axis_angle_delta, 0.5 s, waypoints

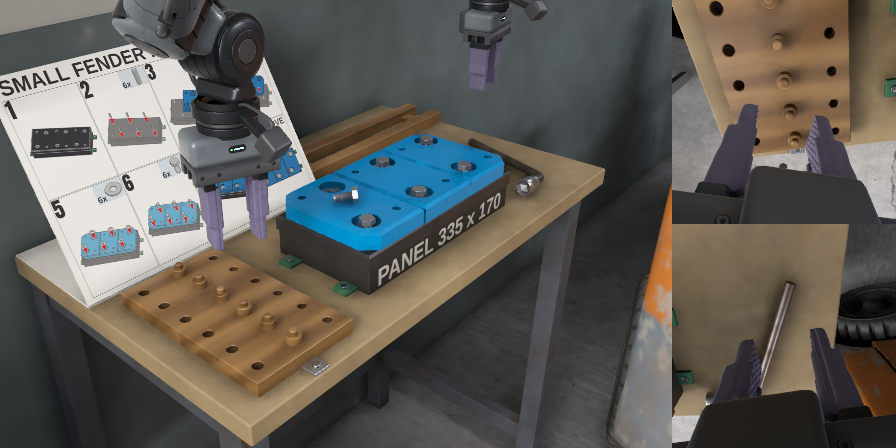R 289 -322 112, 0 0 -100, 17 -99 0, 40. L 204 316 112, 0 0 -100, -34 -94 0, 40. Base. Camera -362 760 511, 60 -64 -48, -74 -68 -1

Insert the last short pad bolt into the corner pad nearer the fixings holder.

right position: 0.0 0.1 0.0; rotation: -1.00 0.00 -0.07 0.1
left position: 0.0 0.0 0.0; rotation: -0.36 -0.34 -0.87 0.6
base: 0.0 10.3 0.0
